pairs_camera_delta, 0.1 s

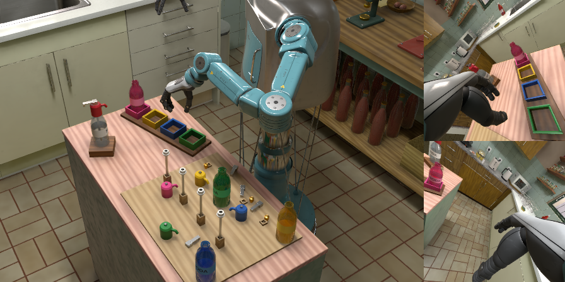R -166 -554 2206, 0 77 63, -98 13 -16, 96, tips 15 -12 123, 21 106 124, 4 106 125. L -112 -111 1752, 0 78 63, 98 14 -17, 38, tips 15 -20 125, 24 -73 125, 6 -73 125. Base. Camera 2098, 0 -77 -63

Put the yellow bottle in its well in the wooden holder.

R: position x=+0 y=+0 z=+0 rotation rx=+0.1 ry=+0.0 rz=+0.0 | L: position x=+34 y=+27 z=-34 rotation rx=+0.0 ry=+4.6 rz=+3.1 grip=+1 index index_x=+0 index_y=+0 index_z=+0 middle middle_x=+0 middle_y=+0 middle_z=+0 | base forward=+0 left=+0 turn_left=+0.0
